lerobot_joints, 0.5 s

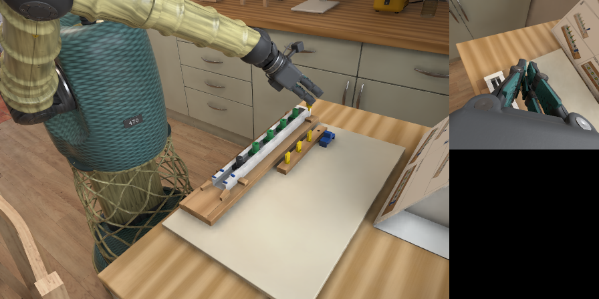R joints 130 -2 69 110 76 28 69, 540 411 140, 31 64 -70, 90 -44 0, 5. Torso joints 448. Base. Camera 1089 -270 587, -67 45 -59, 60 79 -8
{"j1.pos": 130.4, "j2.pos": -2.5, "j3.pos": 69.3, "j4.pos": 109.8, "j5.pos": 75.6, "j6.pos": 28.3, "j7.pos": 69.4, "grip.pos": 5, "t1.pos": 448.3, "forward.pos": 0.0, "left.pos": 0.0, "turn_left.pos": 0.0}

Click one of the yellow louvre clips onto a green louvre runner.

{"j1.pos": 134.2, "j2.pos": -7.2, "j3.pos": 72.1, "j4.pos": 111.6, "j5.pos": 71.4, "j6.pos": 45.3, "j7.pos": 95.4, "grip.pos": 0, "t1.pos": 448.3, "forward.pos": 0.0, "left.pos": 0.0, "turn_left.pos": 0.0}
